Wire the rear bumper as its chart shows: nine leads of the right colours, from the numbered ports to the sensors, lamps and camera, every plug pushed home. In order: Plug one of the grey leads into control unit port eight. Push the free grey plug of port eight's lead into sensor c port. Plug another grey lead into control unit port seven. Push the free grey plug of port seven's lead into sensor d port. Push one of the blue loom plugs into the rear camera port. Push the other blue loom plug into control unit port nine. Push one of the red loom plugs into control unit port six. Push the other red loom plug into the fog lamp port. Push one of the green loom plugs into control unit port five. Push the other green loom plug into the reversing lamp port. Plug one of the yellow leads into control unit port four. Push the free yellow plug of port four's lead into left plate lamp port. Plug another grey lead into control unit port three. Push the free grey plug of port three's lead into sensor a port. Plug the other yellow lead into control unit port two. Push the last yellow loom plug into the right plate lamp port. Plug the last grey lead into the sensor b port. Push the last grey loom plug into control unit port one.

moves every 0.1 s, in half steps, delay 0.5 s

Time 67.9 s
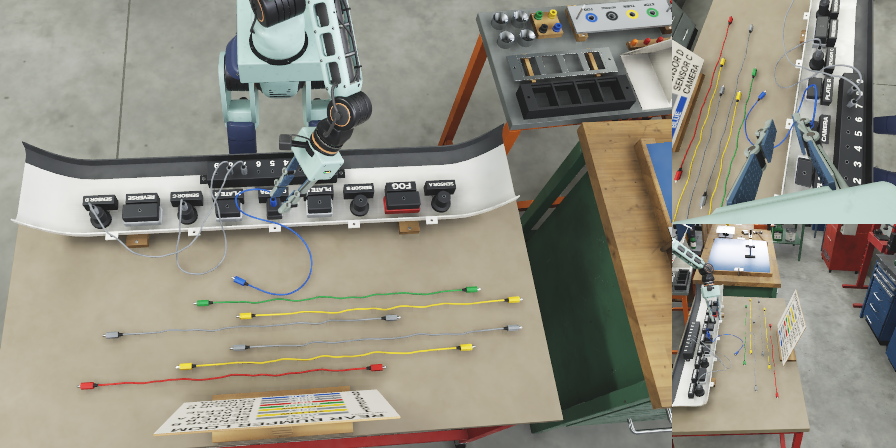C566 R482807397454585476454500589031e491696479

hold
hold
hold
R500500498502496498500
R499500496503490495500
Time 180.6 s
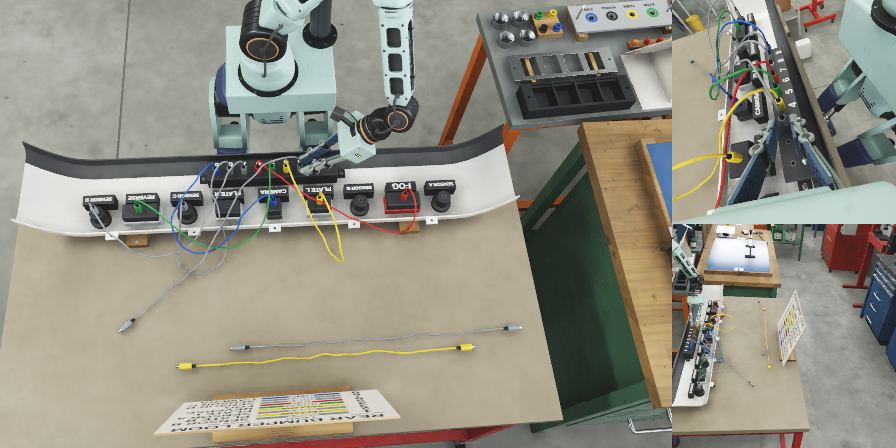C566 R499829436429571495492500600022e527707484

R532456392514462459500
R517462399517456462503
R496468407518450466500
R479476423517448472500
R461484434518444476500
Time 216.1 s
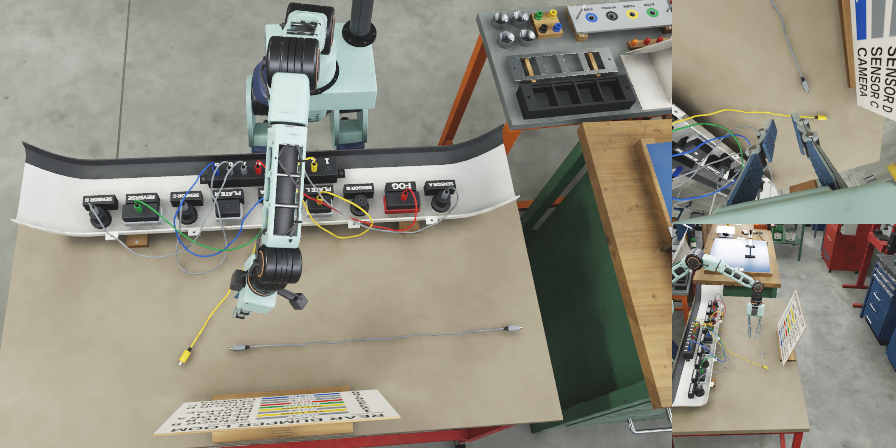C566 R464819343465594502496501400029e492722423

R444522476485440517500
R456524482484446513500
R478522490487460509500
R491522496491472506500
R497522496493476505500
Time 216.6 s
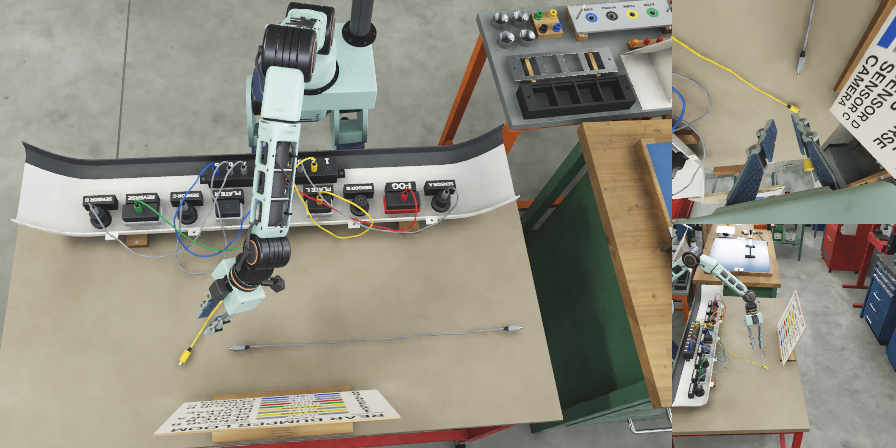C566 R447825336453584474549500413029e489719427

R495520495493478505500e590554462
R493530487493482505500e552560463
R487550484494488503500e530570457
R493548483e518560466
R494530491e507534482
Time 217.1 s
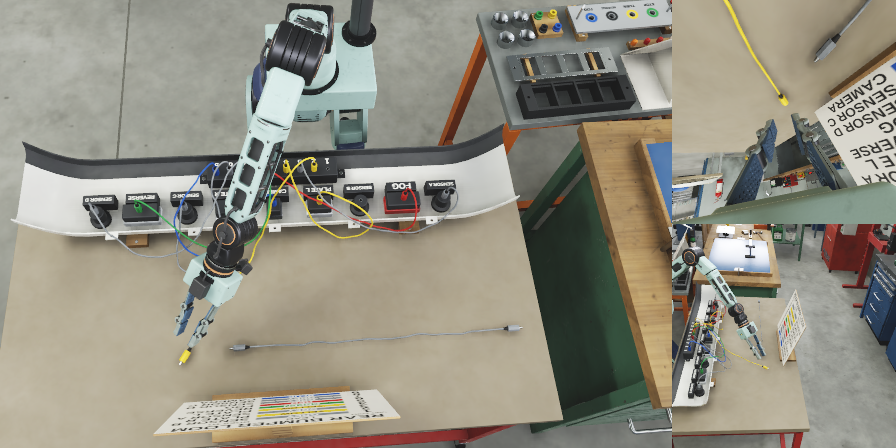C566 R437832332462574444582500443029e502723422

R498514498
hold
hold
hold
hold
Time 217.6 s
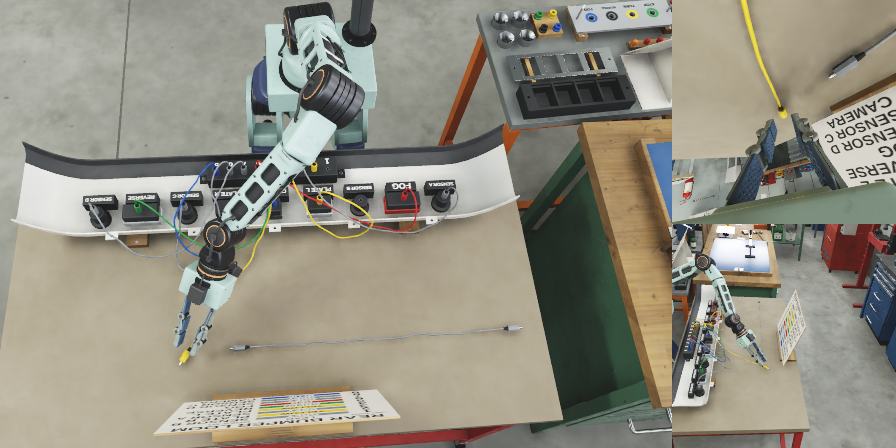C566 R435842328468571437589500454029e509736415

hold
hold
R498498498
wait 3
R500502498
R499504496500500500495
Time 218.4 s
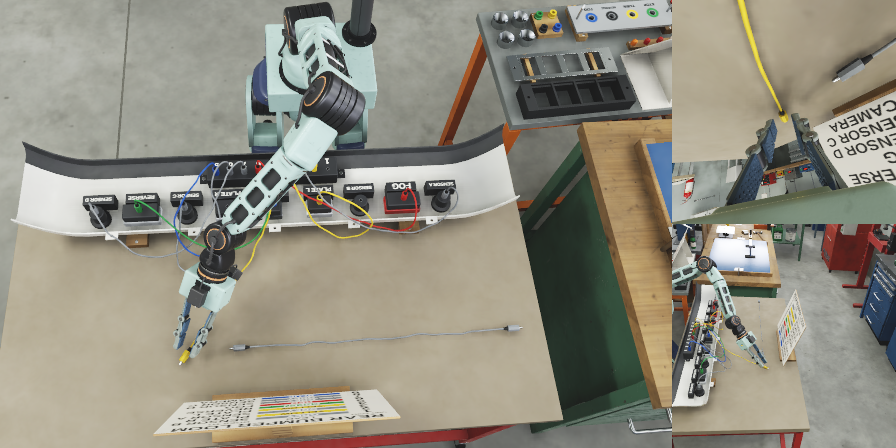C566 R435843328467571437589500453029e510738414

R497506493
R496510491500500500494
R497512493
R499512494
R499510496
R500508498
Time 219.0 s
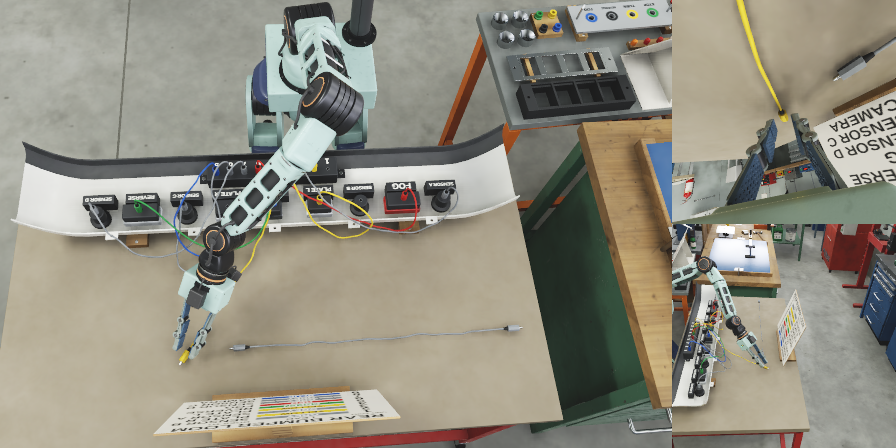C566 R434844327467571437589500453025e509738414

hold
R500500498
hold
R500500500500500502478
hold
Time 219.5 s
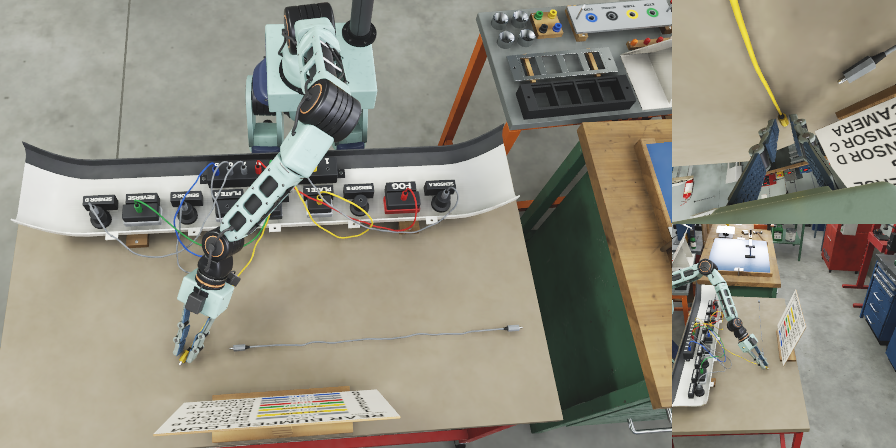C566 R434847326467571437589500453022e508741412

R500500500500500500500
hold
R500500500
hold
hold
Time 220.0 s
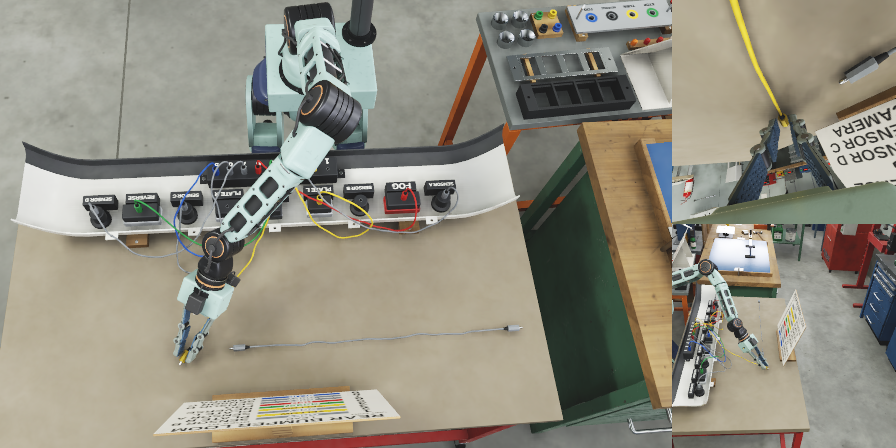C566 R434847325467570437589500454015e508742412

hold
R503490504
R503478507
R507458513
R507446517
R507454515504504497500
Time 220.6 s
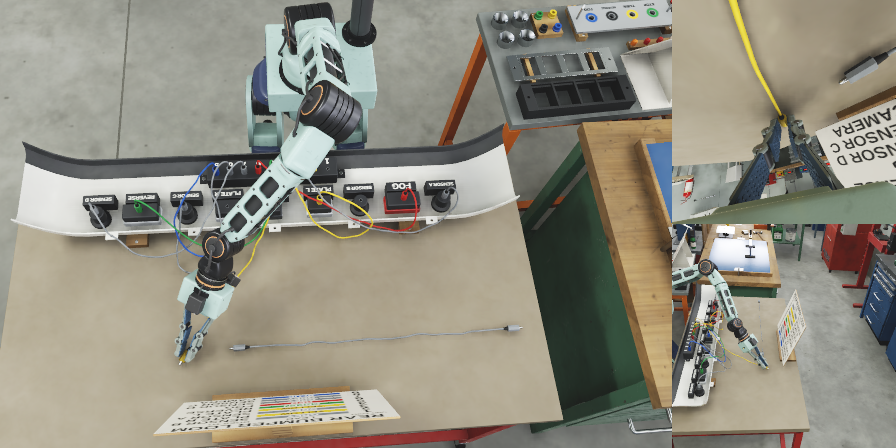C566 R434847325467571437589500453014e508742412

R503470507506506497500
R500488508509508494500e430450530
R502488508509506494500e399446538
R498474500504506497500e384450545
R500474500502506498500e375464549
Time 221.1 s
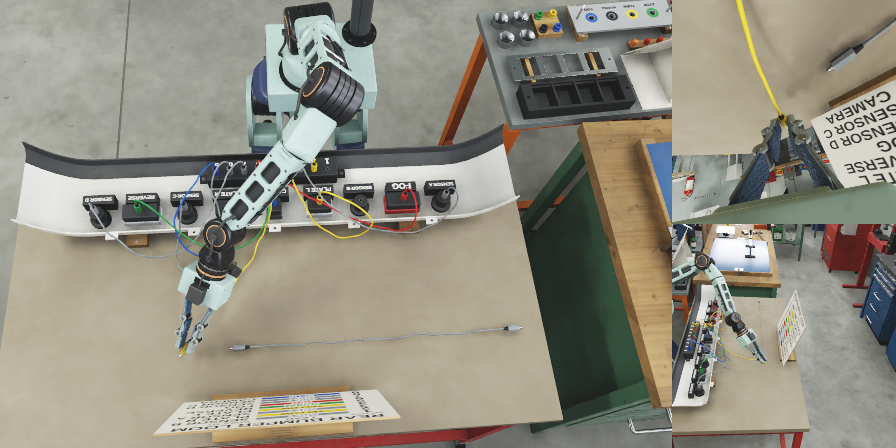C566 R436836329467571438588500453014e508731418

R500470500503504495500e383478549
R502466500503504495500e422486538
R505470503505506495500e454490525
R505468524514518489500
R506452552526532479500
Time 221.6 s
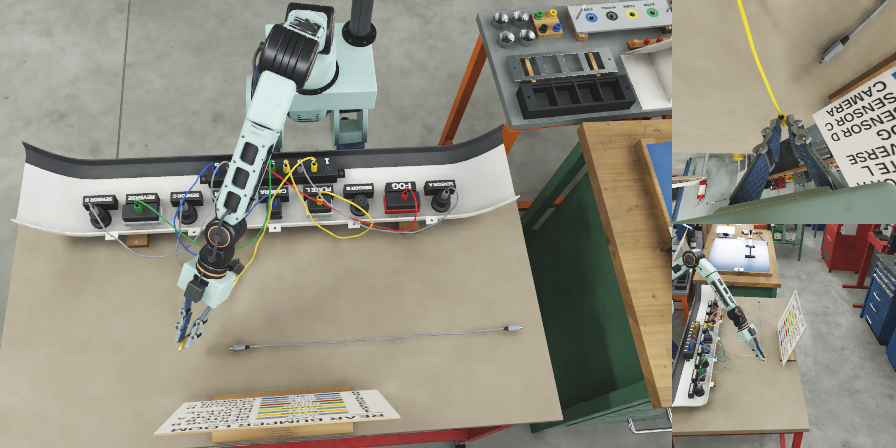C566 R435831330464575445584501446014e482719428

R512446581533540469500
R517452597532542465500
R517460601530544464500
R516464601527544462500
R516468601525544459500
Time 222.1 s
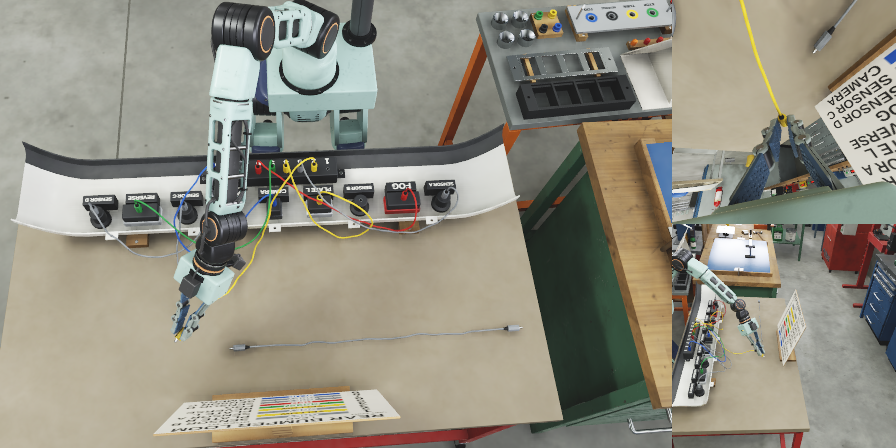C566 R436822334464582455578501438014e470716435

R516472601522544457500
R515478599518544456500
R514484595514544455500
R513488597511546453500
R512494593507544454500
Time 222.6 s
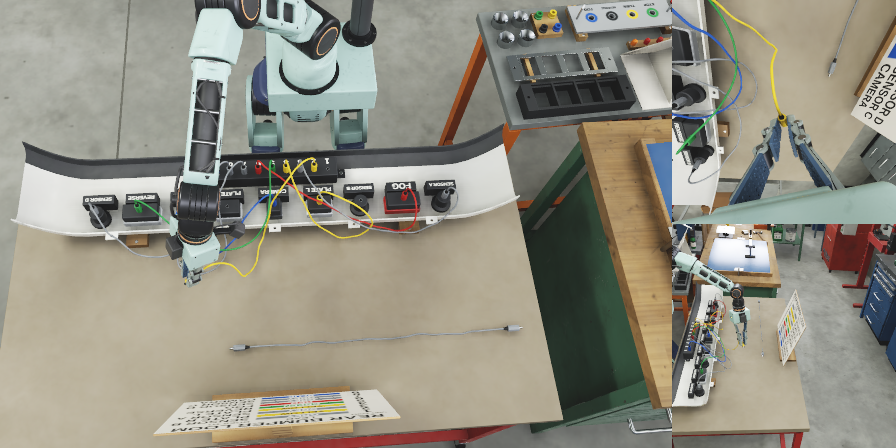C566 R440810360483598490548499412014e463710446

R514498593503544455500
R514500591499544455500
R511504588495544454500
R510510584491544455500
R508536562490538461500
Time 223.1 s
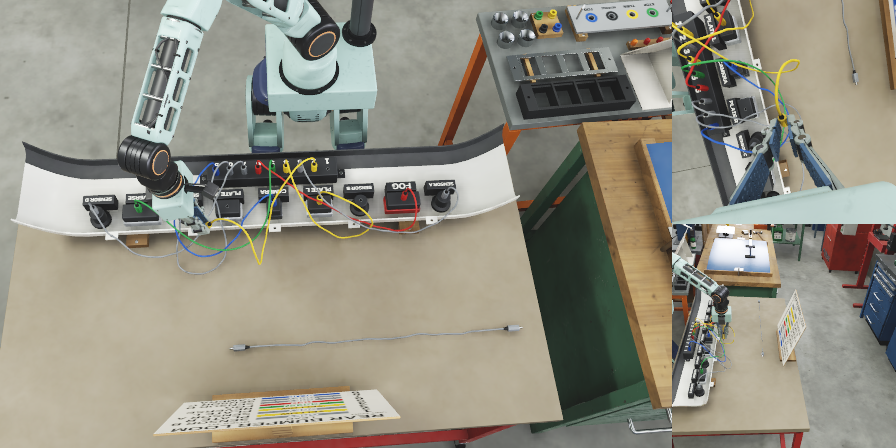C566 R444804386524597501508499400014e456706460

R505566534492530469500
R502580512496518480500
R501576504498508492500
R500556500
R500536500
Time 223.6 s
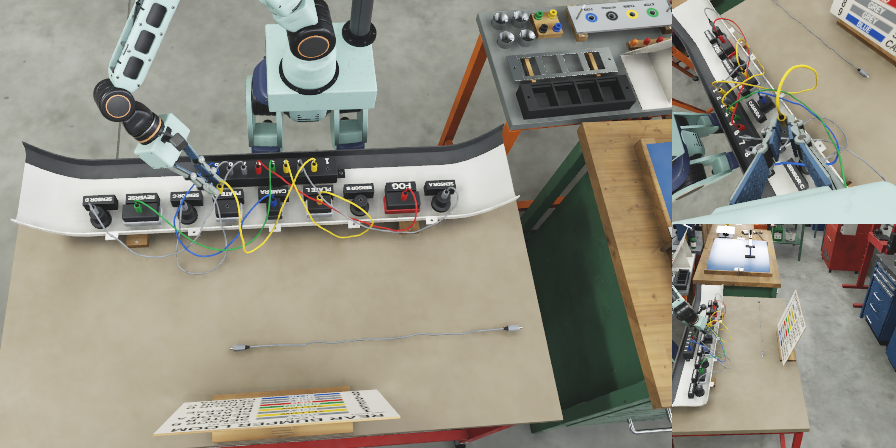C566 R447806409558579479468499405014e452702480

R500516502
R500506502
hold
hold
hold
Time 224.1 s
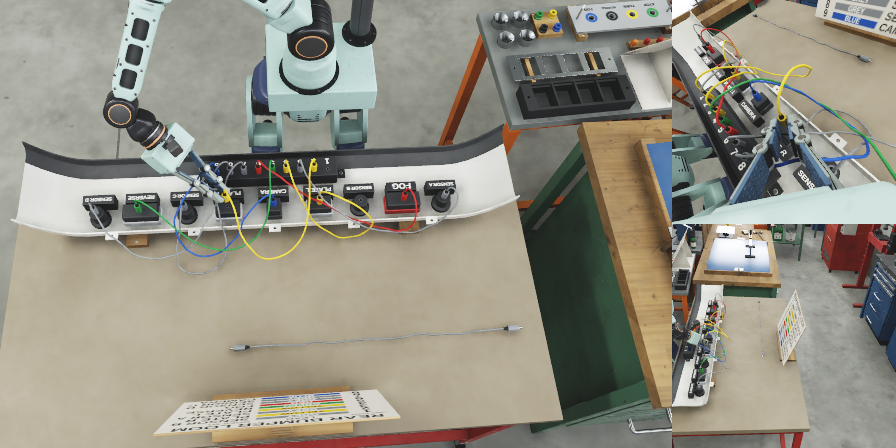C566 R448823412565570470457500410014e438712483

hold
hold
hold
hold
hold
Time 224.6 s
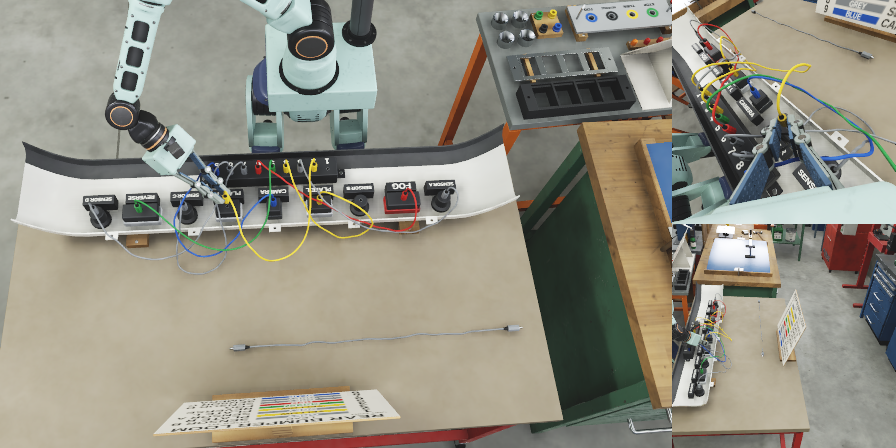C566 R448825412564571470457500410014e437712483

hold
hold
hold
hold
hold
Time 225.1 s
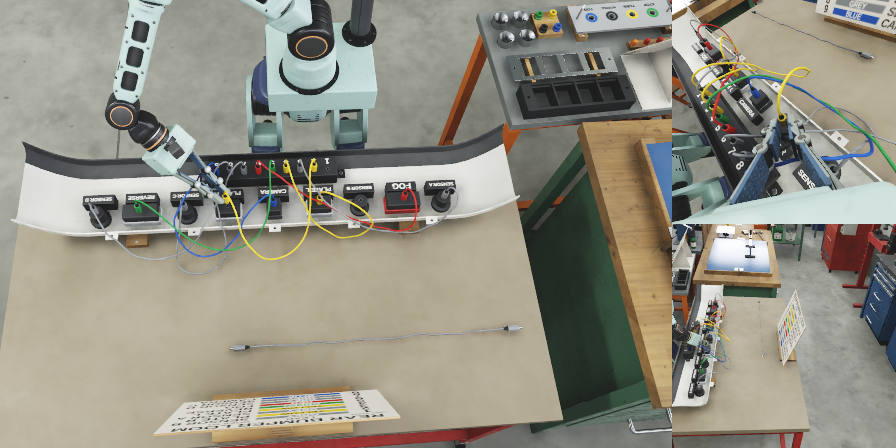C566 R448825412564571470457500410014e438712483

hold
R502502498
R501504496
R501506496
R500510498
R500512500
R500512500
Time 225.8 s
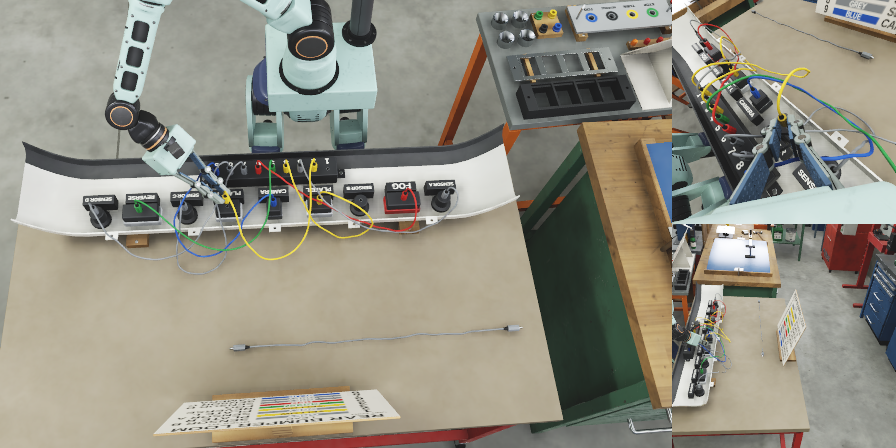C566 R448825412564571470457500410014e438712483

R500510500
R500510500
R500512500
R500512500
R500514500
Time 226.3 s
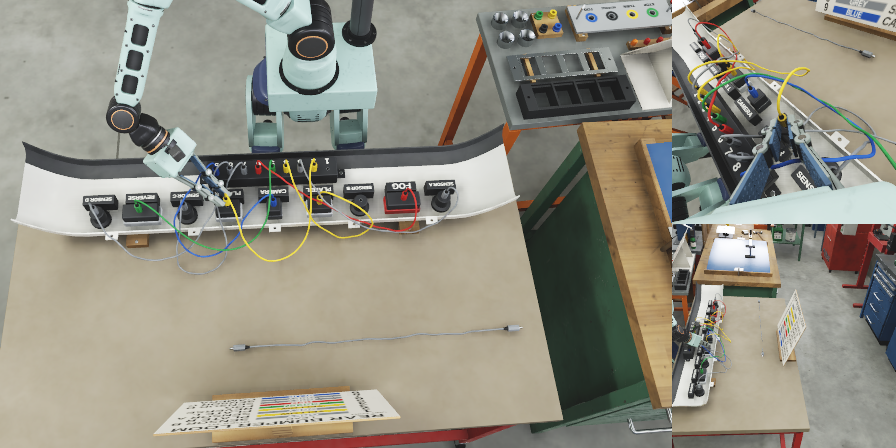C566 R448827411564570470457500410014e436714482

R500518500
R500520500
R500522500
R500524500
hold
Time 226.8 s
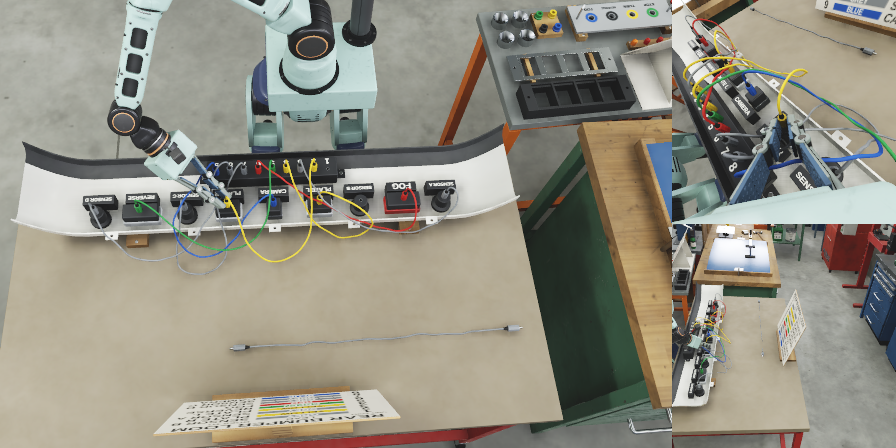C566 R448829411564570469457500410014e434716482

hold
hold
R502518500
R502520500
R502522500
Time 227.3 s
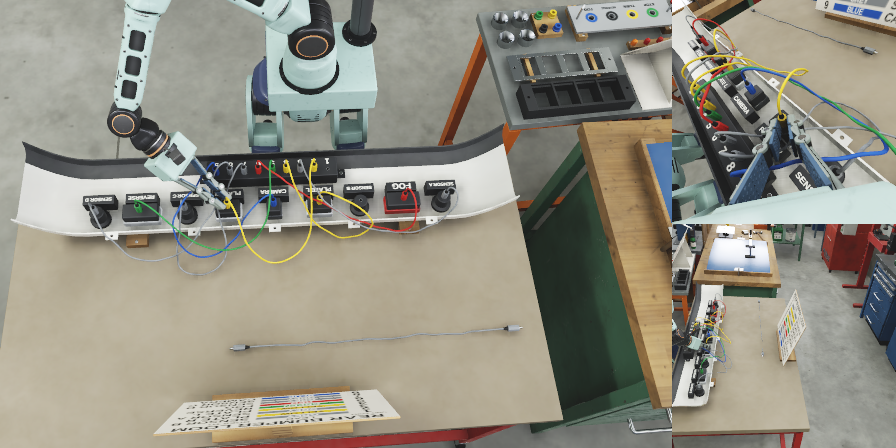C566 R448831411565569469457500410014e433717482

hold
hold
hold
R502510500
R502500500
R502498500
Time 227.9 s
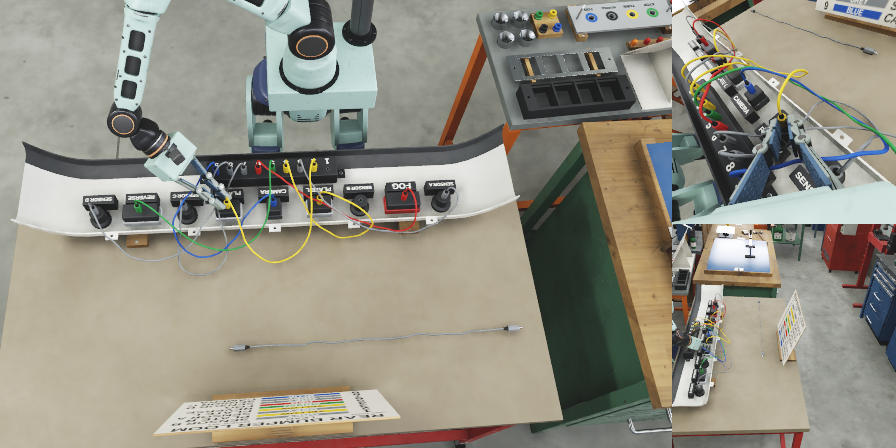C566 R448831411565569469457500410014e433717482

R502498500500500502510
R502500500500500500508
hold
hold
hold
hold
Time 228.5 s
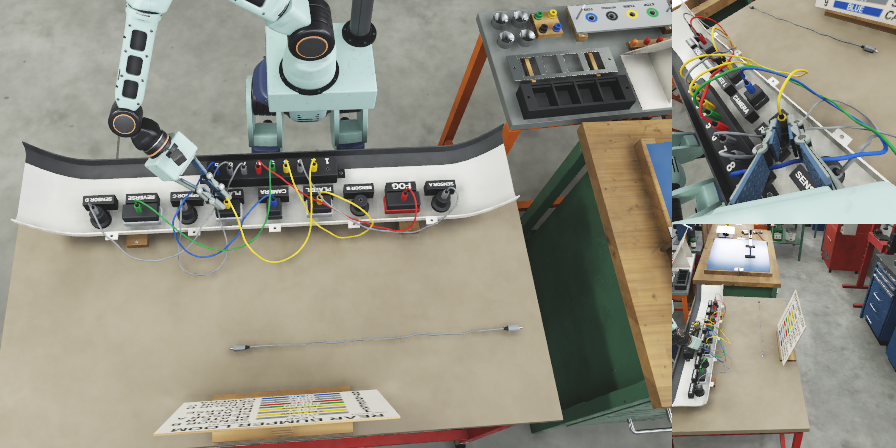C566 R448831411564571470457500410014e434716482

R493492503
R483482507
R472466514500500502500
R464448515503498506500
R474430501508492521500
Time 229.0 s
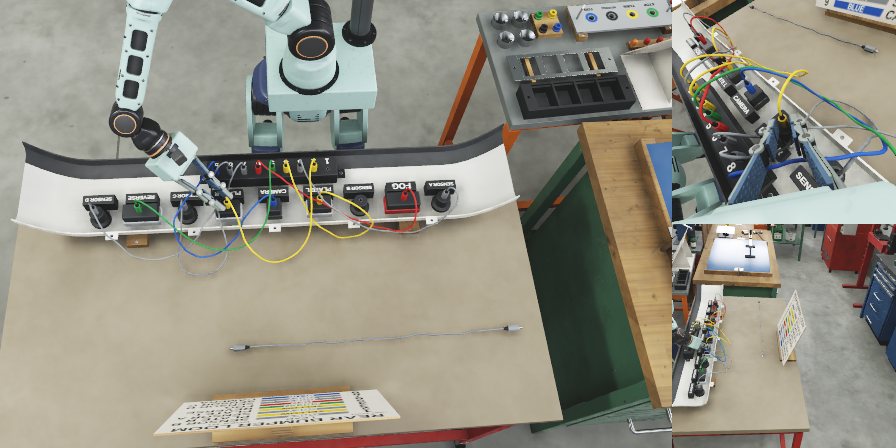C566 R448831411564571470457500410022e434716481

R490424480515486536503
R513444442520482549500
R525476410521482555504
R532494392519480557500
R534500383517480558500
